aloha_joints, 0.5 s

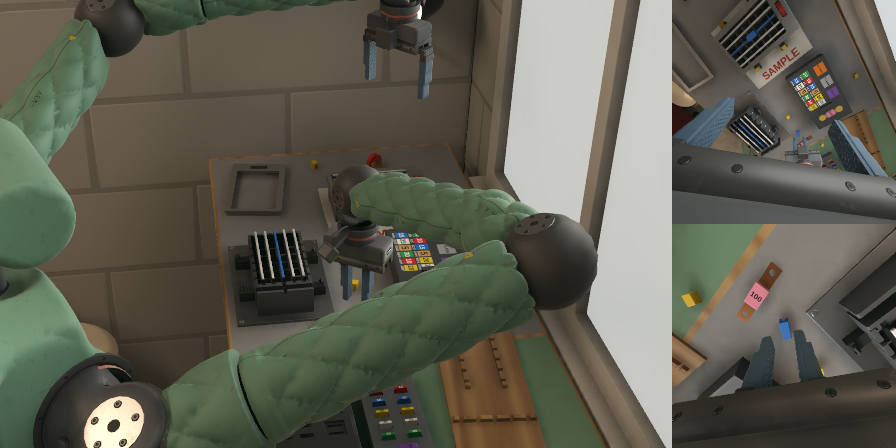R joints 117 35 -118 116 -75 71 56, 677 -86 55, 0 0 -100, -30 96 0, 24. L joints 119 17 -104 65 117 -97 46, 916 30 341, 0 0 -100, 0 -100 0, 110. Torso joints 460. Base. Camera -450 -1016 1127, 64 55 -54, 66 -75 1
[2.076, 0.292, -1.816, 1.127, 2.037, -1.696, 0.806, 1.00, 2.042, 0.615, -2.054, 2.020, -1.311, 1.237, 0.970, 0.22, 0.460, 0.000, 0.000, 0.000]

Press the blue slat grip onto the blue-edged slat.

[2.076, 0.292, -1.816, 1.127, 2.037, -1.696, 0.806, 1.00, 2.040, 0.611, -2.052, 2.018, -1.312, 1.235, 0.972, 0.22, 0.460, 0.000, 0.000, 0.000]
